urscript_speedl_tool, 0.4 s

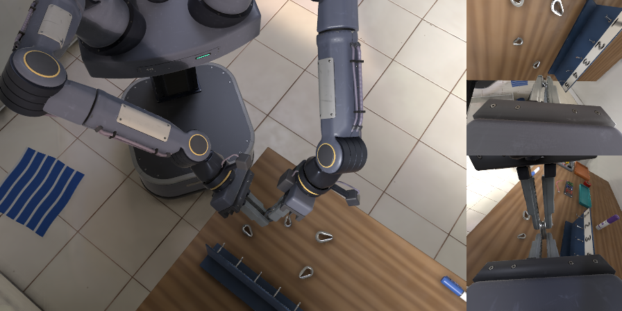R 60 998 285, 68 55 -48, -30 -38 -87, 9. L 86 968 289, -45 87 -21, -31 -37 -87, 9. Camera 1105, 0 92 40, 100 1 0

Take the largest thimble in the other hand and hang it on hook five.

speedl(in_tool([0.000, 0.000, 0.000, 0.00, 0.00, 0.00]), a=5) # right
rq_move(255) # right
speedl(in_tool([0.000, 0.000, 0.000, 0.00, 0.00, 0.00]), a=5) # left
rq_move(194) # left
